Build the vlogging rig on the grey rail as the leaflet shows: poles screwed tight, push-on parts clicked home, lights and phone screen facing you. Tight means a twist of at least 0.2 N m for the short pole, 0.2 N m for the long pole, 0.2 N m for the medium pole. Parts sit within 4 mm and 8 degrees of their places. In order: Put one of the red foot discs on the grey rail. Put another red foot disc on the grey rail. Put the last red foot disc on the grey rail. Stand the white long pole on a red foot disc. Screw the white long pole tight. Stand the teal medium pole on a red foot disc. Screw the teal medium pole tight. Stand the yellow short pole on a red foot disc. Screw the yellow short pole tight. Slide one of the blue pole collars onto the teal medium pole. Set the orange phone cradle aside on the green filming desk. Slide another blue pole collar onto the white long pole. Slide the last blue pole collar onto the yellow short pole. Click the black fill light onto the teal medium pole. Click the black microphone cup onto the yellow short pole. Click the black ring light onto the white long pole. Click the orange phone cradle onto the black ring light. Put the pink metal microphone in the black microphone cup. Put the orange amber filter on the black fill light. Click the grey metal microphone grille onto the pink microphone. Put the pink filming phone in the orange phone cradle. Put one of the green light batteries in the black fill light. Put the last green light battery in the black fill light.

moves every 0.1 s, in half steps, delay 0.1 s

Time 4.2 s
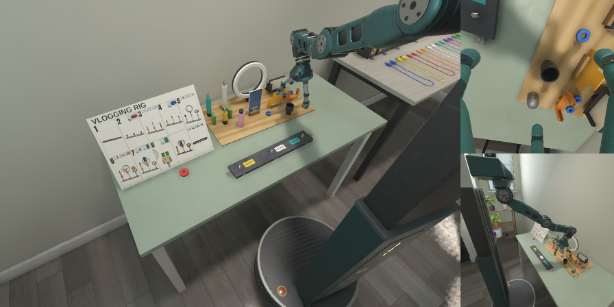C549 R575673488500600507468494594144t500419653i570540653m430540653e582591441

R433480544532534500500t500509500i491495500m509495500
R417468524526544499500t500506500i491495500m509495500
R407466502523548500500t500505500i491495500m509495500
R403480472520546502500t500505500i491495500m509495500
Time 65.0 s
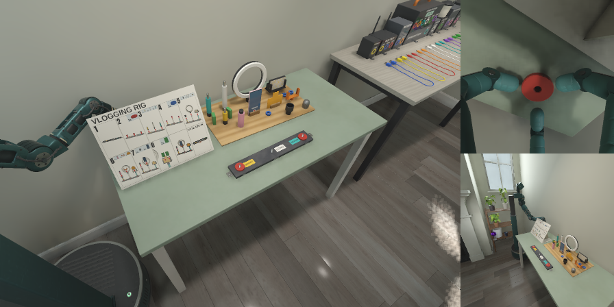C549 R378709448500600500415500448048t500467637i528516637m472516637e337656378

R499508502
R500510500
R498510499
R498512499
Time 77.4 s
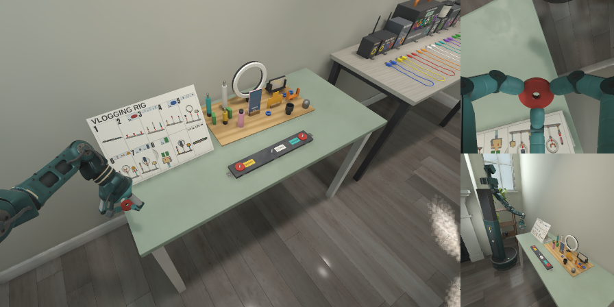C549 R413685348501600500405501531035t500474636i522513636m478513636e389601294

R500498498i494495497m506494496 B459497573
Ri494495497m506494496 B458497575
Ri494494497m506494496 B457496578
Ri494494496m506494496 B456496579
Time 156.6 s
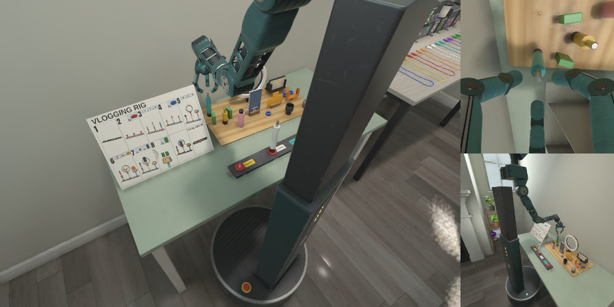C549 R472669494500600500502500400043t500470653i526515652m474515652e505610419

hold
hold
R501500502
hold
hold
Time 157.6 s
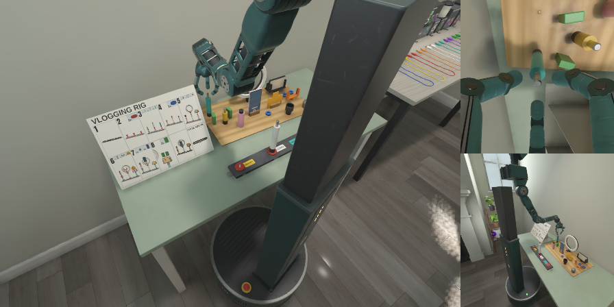C549 R472673494500600499503499400043t500470653i526515652m474515652e505610420

R500562500
R498562501
R500558500
R500548500
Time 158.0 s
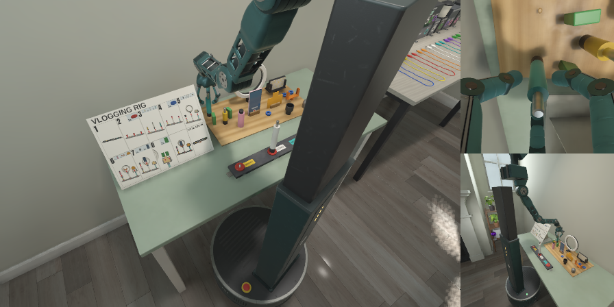C549 R472687494500600499503499400043t500470653i526515652m474515652e503608422

R500536500
R500524500
R500514500
R500504500
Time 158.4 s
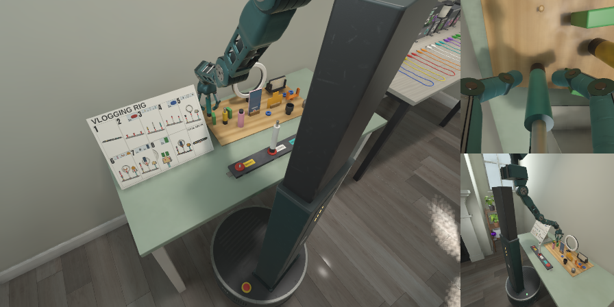C549 R472696494500600499503499400043t500470653i526515652m474515652e500605427

hold
Rt500503500i498499500m502499500
Rt500509500i494496500m507496500
Rt500512500i491495500m510494500
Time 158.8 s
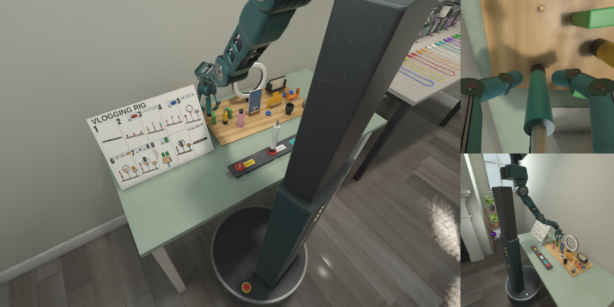C549 R472696494500600499503499400042t500471653i525515652m474515652e500605427

Rt500511500i490494500m510494500
Rt500506500i496498500m505497500
Rt500501500i499500500m501499500
Rt500510495i488493493m513493493
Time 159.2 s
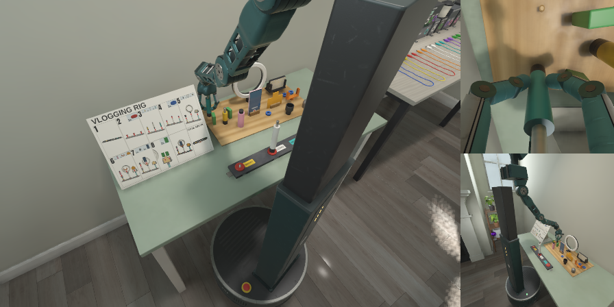C549 R472696494500600499503499400023t500482653i518510653m483510653e500605427

Rt500520489i476486485m524486484
R500498500t500526484i468482477m532482476
R500484500
R500470500m530483478
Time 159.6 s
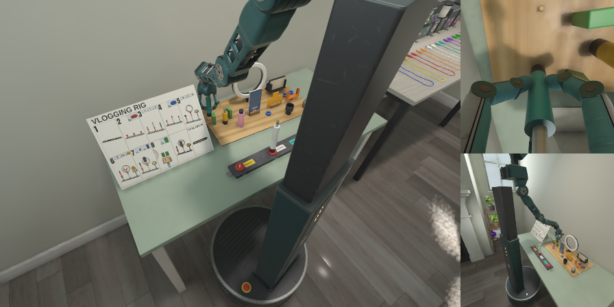C549 R472695494500600499503499400019t500484652i517510652m485509652e501605427

R500466500
R500468500
R500480500
hold
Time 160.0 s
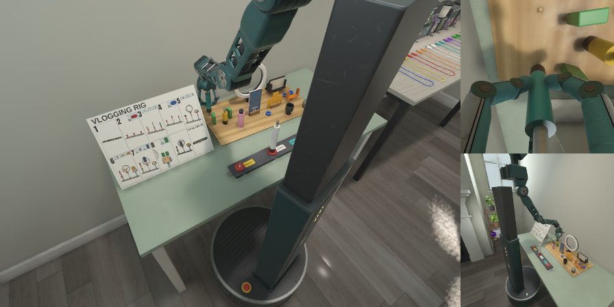C549 R472688494500600500503500400019t500484652i517510652m485509652e503608423

hold
hold
R517488508507502500500
R539476515514504500500
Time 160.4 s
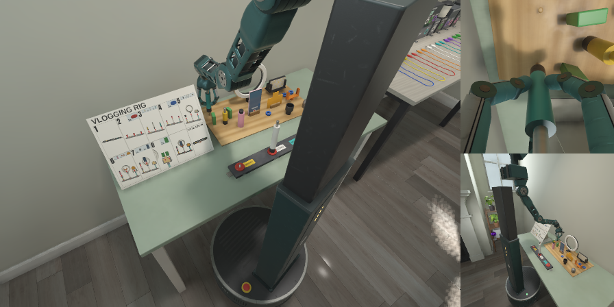C549 R472688494500600500503500400019t500484652i517510652m485509652e503608423

R561466519519508499500
R578458519523510499500
R589458503525514498500
R592464483524516496500
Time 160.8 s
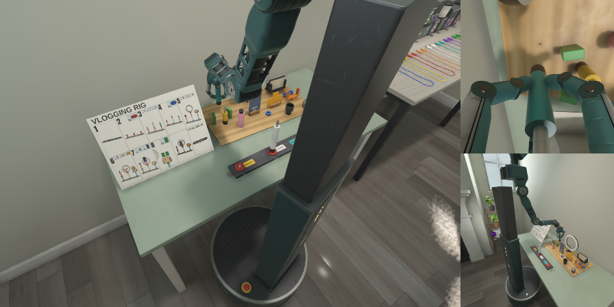C549 R487680499501599515496515401019t500484652i517510652m485509652e511613415

R591470463519516497500
R586476449513514498500
R585482440507514500500
R585488440502514503500
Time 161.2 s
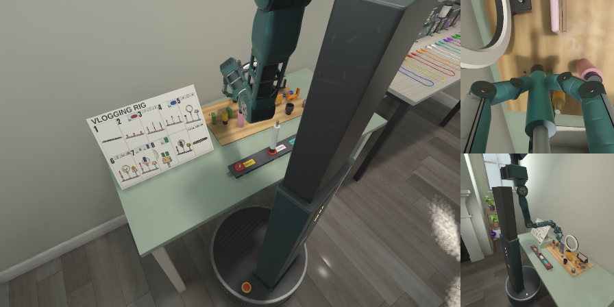C549 R507674490505596527485528405019t500484652i517510652m485509652e520619397

R588502448495514503500
R591514455488518503500
R593520463485522503500
R597520468485526503500
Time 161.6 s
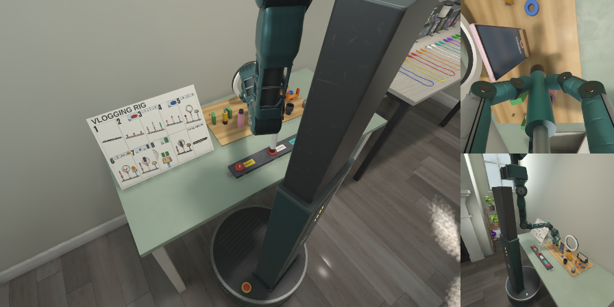C549 R526675478505597522472522407019t500484652i517510652m485509652e525620384

R598518470485528503500
R600512469488530503500
R599506464488532503500
R597502461488532503500t500524486m531484478
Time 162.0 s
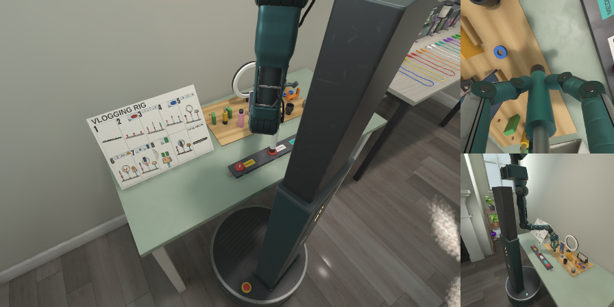C549 R548679471505599511452512413019t500484652i517510652m485509652e524620384

R596500459491534504500m531484478
R597498458492534506500m531484478
R596500456492534506500i469483477m531484478
R592506457492534506500m531484478
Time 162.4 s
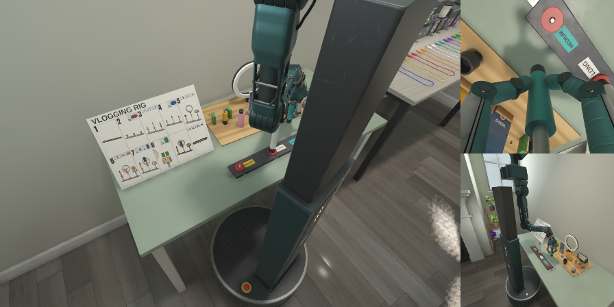C549 R570679462501600503431503428019t500484652i517510652m485509652e526620388

R575514464493528504500m531484478
R556524472497520502500m531484478
R530530484497512499500m531484478
R510530493m531484478
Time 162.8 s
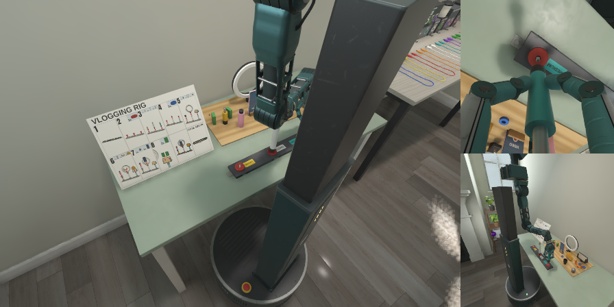C549 R584683454497600499419498442019t500484652i517510651m485509652e530619392

R501518502m531484478
Rm531484478
Rm531484478
Ri469483477m531484478
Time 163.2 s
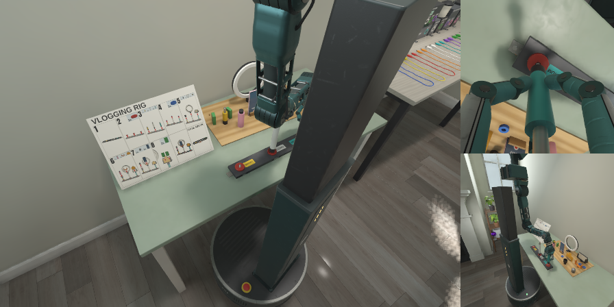C549 R585686454498600499418498443019t500484652i517510651m485509652e531619393

R501500497m531484478
R501508497i469483477m531484478
R499514498503500501500i469483477m531484478
R500516500i469483477m531484478
R499516498i469483477m531485478
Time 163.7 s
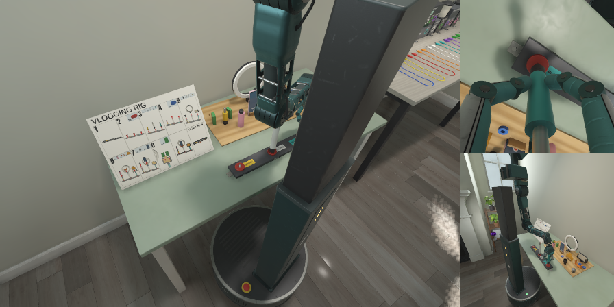C549 R585688454498600500418498443019t500484652i517510651m485509652e531619393

R500514500i469483477m531485478
R500512500i469483477m531485478
R500506500t500523486i469483477m531485478
R500502500i469483477m531485477
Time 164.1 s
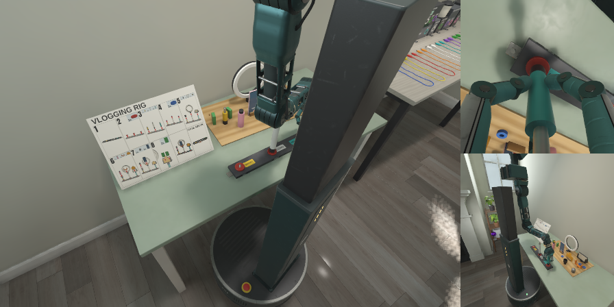C549 R585691454498600500418498443019t500484652i516509651m484509652e531619393

Ri469483477m531485477
Rm531485478
R502502499500506500500t500523487i470483478m531485478
R501502497500536500500t500522487i470484479m530486479
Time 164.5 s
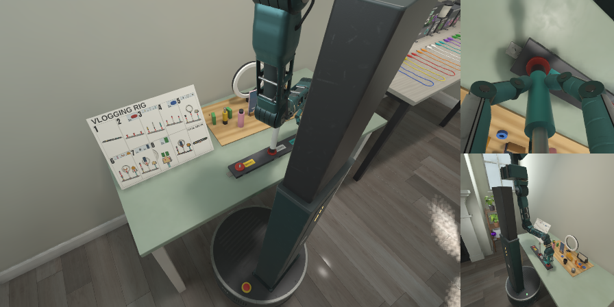C549 R585691454498600500418498443019t500484651i516509651m484509652e531619393

R499502498498568501500t500522488i471484480m530486480
R499502498498588501500t500521488i471484480m529486480
R500502500500598500500i472485480m529486480
R500502500500604500500i472485481m529487481
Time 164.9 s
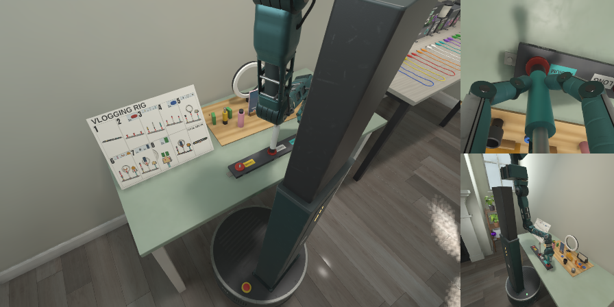C549 R585691454498600500402498483019t500484652i516509651m484509652e533619397

R500502500500604500500i472485481m529487481
R498502501500604500500i472485481m529487481
R499502503500604500500t500521489i472485481m529487481
R499502503499604503500i472485481m528487481
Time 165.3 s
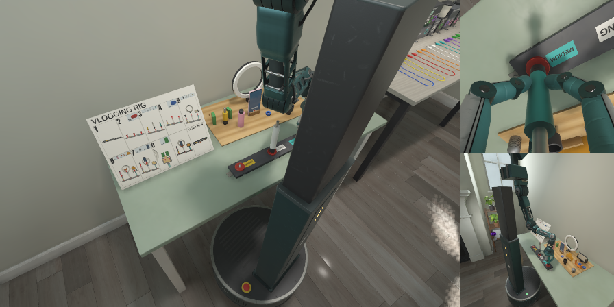C549 R585691453500600502418498557019t500484652i516509651m485509652e538616408

R499502503501604502500i472485481m528487481
R501502504500604500500i472485481m528487481
R501502504501604502500i472485481m528487481
R502502503501604502500i472485481m528487481
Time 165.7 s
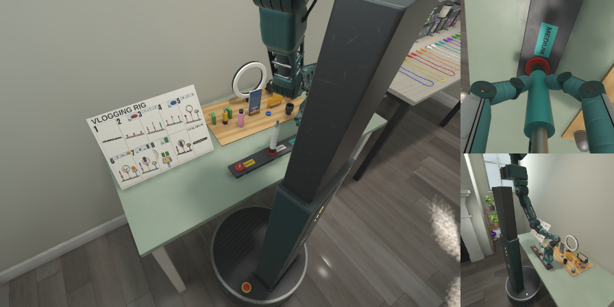C549 R585692453501600502482499598019t500484652i516510651m485509652e547610418

R502502503501604502500i472485481m528487481
R503502505503604501500i472485481m528487481
R503502505503604501500i472485481m528487481
R503502505503604501500i472485481m528487482
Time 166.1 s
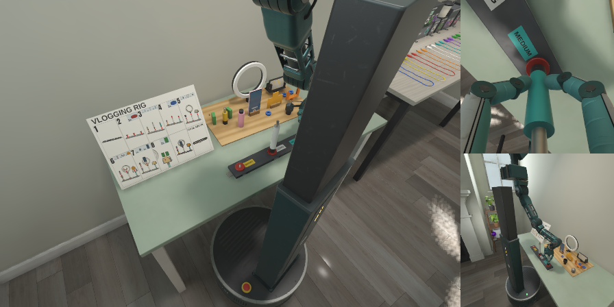C549 R584692453502600500556499583019t500484652i516509651m485509651e555605422

R503502505503606501500i472485481m528487481
R505502504502606499500i472485481m528487481
R505502504502604499500i472485481m528487481
R505502504503606498500i472485481m528488482
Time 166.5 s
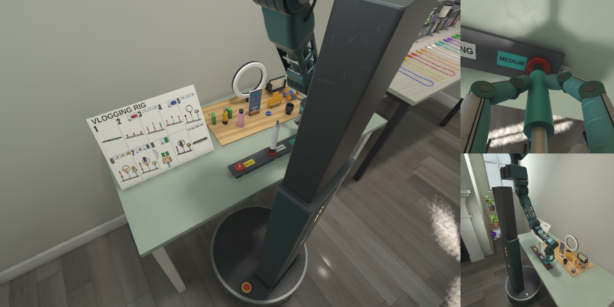C549 R584692453502600498598499519019t500483652i516509651m485509651e557607416

R507502503503606498500i472485481m528487481
R506502501503604498500i472485481m528487481
R506502501503604498500i472485481m528487481
R506502501502606499500i472485481m528487482
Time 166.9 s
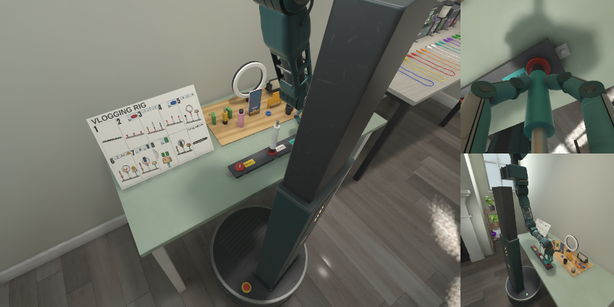C549 R584692453501600497583498444019t500483652i516509651m485509651e550613405

R506502501502606499500i472485481m528487481
R504502499501604497500i472485481m528487481
R504502499501606497500t501520489i474486483m527488483
R503502498501600497500t500510495i486493493m514494493
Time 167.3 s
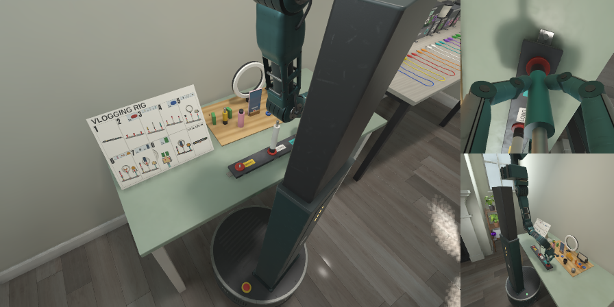C549 R584692454498600497519497402019t500484652i516509651m485509652e539618397

R503502498501592497500t500499500i499500500m501500500
R503502498501578497500i501500500m499500500
R503502501502544496500t500499500i501501500m499501500
R503502501t500499500i502501500m499501500
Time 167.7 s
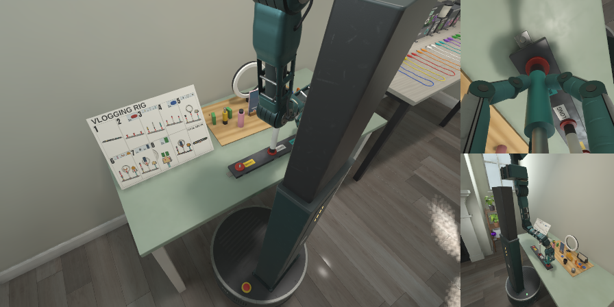C549 R585692454497600498453497412022t500481652i517510652m483510652e533619393

R503500501502502499500t500497500i503502500m498501500
Rt500491500i506504501m494504500
Rm493504500
Rt500495500m495503500
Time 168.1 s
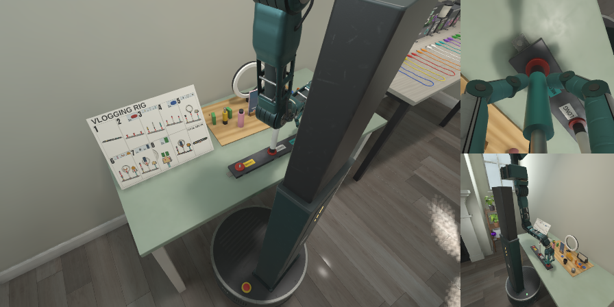C549 R585692454498600499447498415030t500477652i521512652m480512652e532619392

Rm498501500
R497498499501500497500
R496496498501488497500
R495498496500456500500
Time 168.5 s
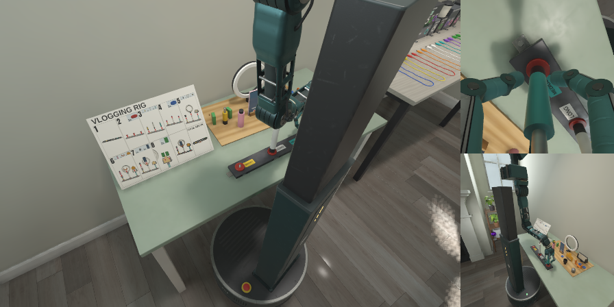C549 R585692454499600500447499415039t500472652i524514653m475514652e532619392

R499500498500428500500
R503500501502412499500
R503500501500402500500
R503500501500396500500
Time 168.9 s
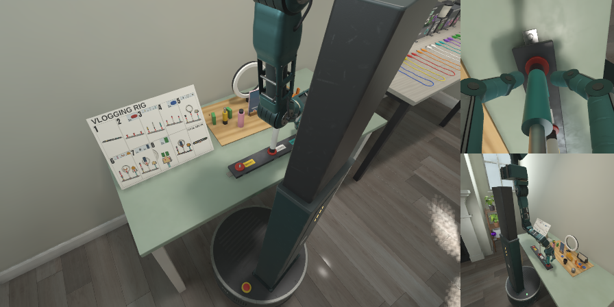C549 R584692453500600499492499400039t500472652i524514653m475514652e534619393

R501500502501396502500
R501498502501396502500
R501498502500398500500
R502500499500398500500
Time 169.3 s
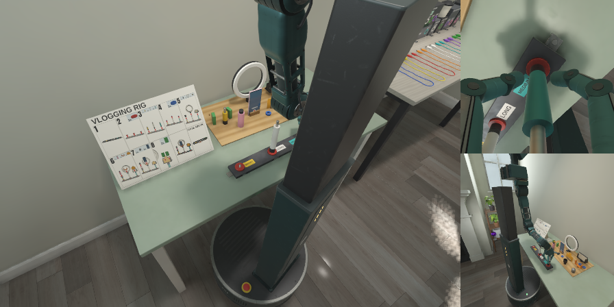C549 R584691453500600500565500424039t500472652i524514653m475514652e546616401

R500500500498398501500
R500500500498398501500
R501500502500398500500
R499500503500398500500
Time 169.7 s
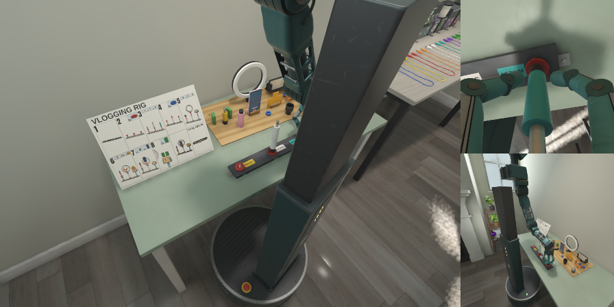C549 R585692453500600500600500501039t500472652i524514653m475514652e557608414

R498498501500396500500
R498498501500396500500
R500500500500398500500
R500500500500398500500
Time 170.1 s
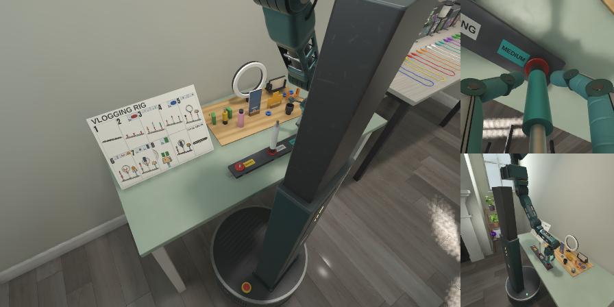C549 R585691454500600501577499564039t500472652i524514653m475514652e558604421

R500498500499398498500
R498500501499398498500
R497502499500398500500
R499500498500396500500
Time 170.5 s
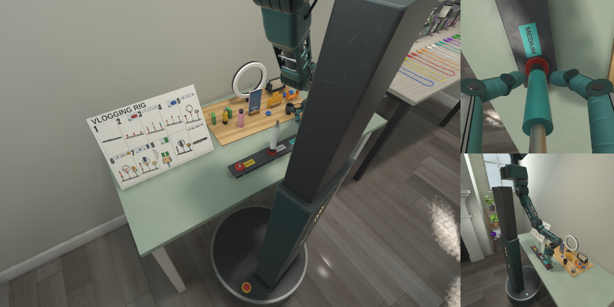C549 R585691454500600501510499600039t500472652i524514653m475514652e551607422

R499500498499398498500
R499500498499398498500
R499500498500396500500
R500500500500398500500
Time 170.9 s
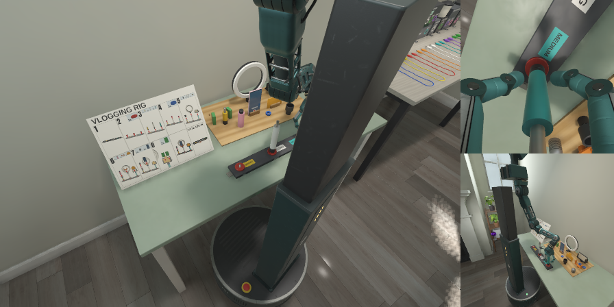C549 R585691454500600500437500577039t500472652i524514653m475514652e541613413

R499500498500398500500t500502500i498499500m501499500
R499500498500398500500t500507500i494496500m506496500
R499500498502398499500t500511500i490494500m510494500
R500500500502404499500t500503499i498499499m503498499
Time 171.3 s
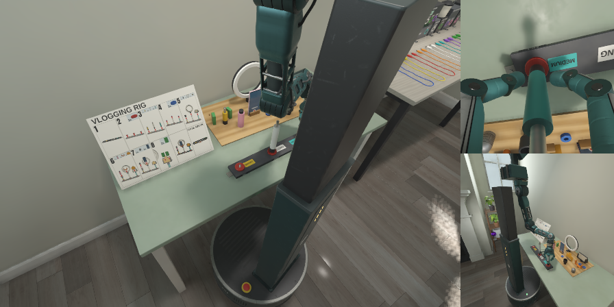C549 R584691453499600499401499510035t500475652i522513653m477513653e534618401

R500502500502410499500t500508497i489494495m511494495
R500500500500430500500t500516492i480489488m519489489
R502500499500466500500t500523488i472484481m527485482
R500500500500506500500i474485482m525485483
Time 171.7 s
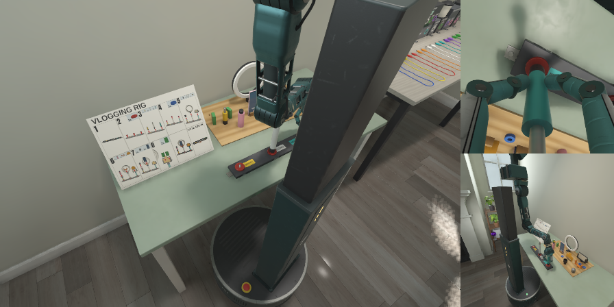C549 R584692453500600499415500448020t500481651i516509651m484509651e531619393

R500498500500548500500
R500498500500578500500
R500498500500594500500
R500498500500600500500
